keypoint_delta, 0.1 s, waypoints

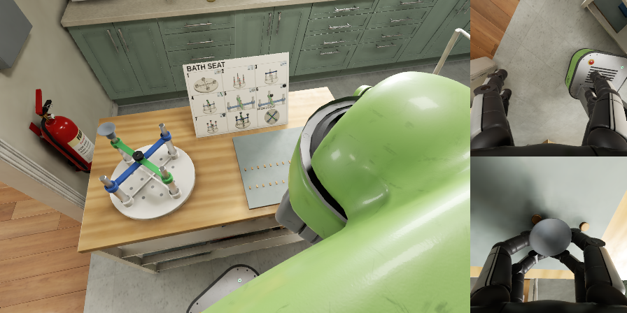R 417 772 577, -4 99 10, -39 -11 92, 23, tips 18 -18 146, 18 20 146, -18 5 140, -18 -5 140. L -445 897 -258, 0 100 0, 67 0 74, 126, tips 18 74 147, 18 -74 147, -18 -74 147, -18 74 147. Base. Head -40 57. Camera 1634, 0 84 54, 100 0 0

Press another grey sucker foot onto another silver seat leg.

R501490500493499514504502487t500530485i500459478m500477487r500523487 L500500500500500500500500500 B500500500 E501500
